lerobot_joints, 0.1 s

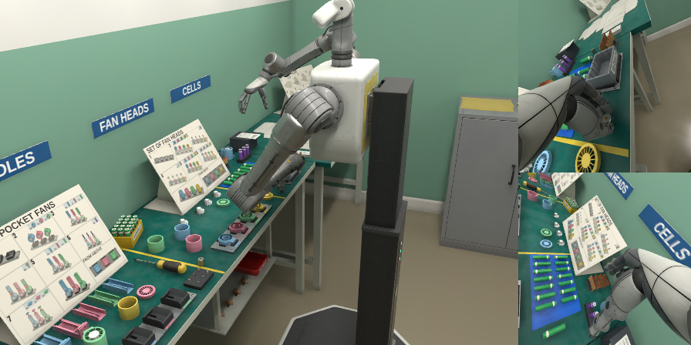R joints 86 96 -116 88 -27 40 104, 572 -499 288, 0 0 -100, 71 71 0, 104, tips 9 -10 133, 25 112 135, 6 113 135, -11 113 131. L joints 38 2 -87 99 11 -67 47, 354 -248 27, -1 0 -100, -50 87 0, 14, tips 16 -35 135, 26 -65 136, 7 -65 136, -11 -43 71. Torso joints 820. Base. Camera -268 1404 863, 37 -84 -40, -92 -39 -4
{"right_j1.pos": 85.8, "right_j2.pos": 96.2, "right_j3.pos": -115.8, "right_j4.pos": 87.5, "right_j5.pos": -26.6, "right_j6.pos": 40.1, "right_j7.pos": 104.2, "right_grip.pos": 100, "right_thumb_x.pos": 8.8, "right_thumb_y.pos": -10.0, "right_thumb_z.pos": 133.1, "right_index_x.pos": 24.9, "right_index_y.pos": 112.3, "right_index_z.pos": 134.9, "right_middle_x.pos": 6.5, "right_middle_y.pos": 112.7, "right_middle_z.pos": 135.3, "right_ring_x.pos": -11.3, "right_ring_y.pos": 113.1, "right_ring_z.pos": 131.3, "left_j1.pos": 38.4, "left_j2.pos": 1.8, "left_j3.pos": -87.0, "left_j4.pos": 99.3, "left_j5.pos": 10.6, "left_j6.pos": -67.3, "left_j7.pos": 47.1, "left_grip.pos": 14, "left_thumb_x.pos": 15.9, "left_thumb_y.pos": -34.6, "left_thumb_z.pos": 134.8, "left_index_x.pos": 26.2, "left_index_y.pos": -65.0, "left_index_z.pos": 135.7, "left_middle_x.pos": 7.2, "left_middle_y.pos": -64.6, "left_middle_z.pos": 135.9, "left_ring_x.pos": -10.8, "left_ring_y.pos": -43.5, "left_ring_z.pos": 71.0, "t1.pos": 820.5, "forward.pos": 0.0, "left.pos": 0.0, "turn_left.pos": 0.0}

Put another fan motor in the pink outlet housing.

{"right_j1.pos": 85.8, "right_j2.pos": 96.2, "right_j3.pos": -115.8, "right_j4.pos": 87.5, "right_j5.pos": -26.6, "right_j6.pos": 40.1, "right_j7.pos": 104.2, "right_grip.pos": 100, "right_thumb_x.pos": 8.8, "right_thumb_y.pos": -9.9, "right_thumb_z.pos": 133.1, "right_index_x.pos": 24.9, "right_index_y.pos": 112.2, "right_index_z.pos": 134.9, "right_middle_x.pos": 6.5, "right_middle_y.pos": 112.7, "right_middle_z.pos": 135.4, "right_ring_x.pos": -11.4, "right_ring_y.pos": 113.0, "right_ring_z.pos": 131.4, "left_j1.pos": 38.4, "left_j2.pos": 1.8, "left_j3.pos": -87.0, "left_j4.pos": 99.3, "left_j5.pos": 10.6, "left_j6.pos": -67.2, "left_j7.pos": 47.1, "left_grip.pos": 0, "left_thumb_x.pos": 16.9, "left_thumb_y.pos": -44.1, "left_thumb_z.pos": 132.2, "left_index_x.pos": 25.9, "left_index_y.pos": -63.5, "left_index_z.pos": 135.3, "left_middle_x.pos": 6.2, "left_middle_y.pos": -61.7, "left_middle_z.pos": 133.8, "left_ring_x.pos": -10.8, "left_ring_y.pos": -43.5, "left_ring_z.pos": 69.0, "t1.pos": 820.5, "forward.pos": 0.0, "left.pos": 0.0, "turn_left.pos": 0.0}
